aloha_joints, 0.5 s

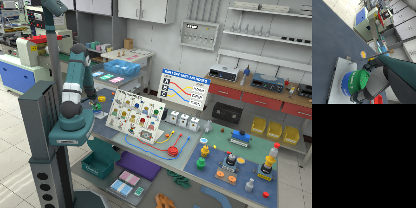R joints -87 33 127 -21 -31, 86 498 928, 31 12 -94, -37 93 0, 64, tips 15 3 125, 24 81 125, 6 82 125. Torso joints 701. Base. Camera 429 -1027 1786, 9 88 -47, 99 -5 9
[-1.526, 0.572, 2.220, -0.372, -0.534, 0.66, 0.015, 0.003, 0.125, 0.024, 0.081, 0.125, 0.006, 0.082, 0.125, 0.701, 0.000, 0.000, 0.000]

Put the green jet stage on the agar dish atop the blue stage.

[-1.526, 0.573, 2.219, -0.373, -0.534, 0.96, 0.015, -0.009, 0.124, 0.024, 0.098, 0.125, 0.006, 0.098, 0.125, 0.701, 0.000, 0.000, 0.000]
